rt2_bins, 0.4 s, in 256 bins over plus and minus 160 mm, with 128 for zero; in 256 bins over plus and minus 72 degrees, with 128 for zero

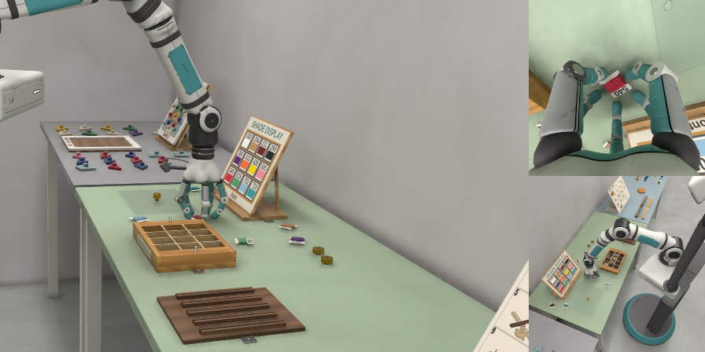R 541 320 880, 0 0 -100, 86 52 0, 53, tips 0 -34 146, 33 -11 146, 20 28 146, -20 28 146, -33 -11 147. Base. Camera 628 -1532 1394, 4 98 -21, 100 -3 6

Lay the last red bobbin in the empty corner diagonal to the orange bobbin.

0 127 128 125 128 128 128 176 128 130 128 126 129 128 126 126 128 129 126 128 130 129 128 128 128 128
